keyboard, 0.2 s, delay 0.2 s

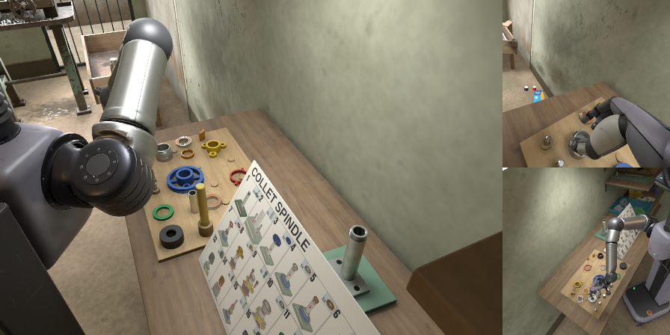R -342 590 954, -27 92 27, 72 1 70, 17, tips 13 18 104, 13 60 105, 5 36 62, -9 34 55. Base. Camera 730, -1 62 78, 100 1 0

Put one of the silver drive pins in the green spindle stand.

> a1 f8 x1
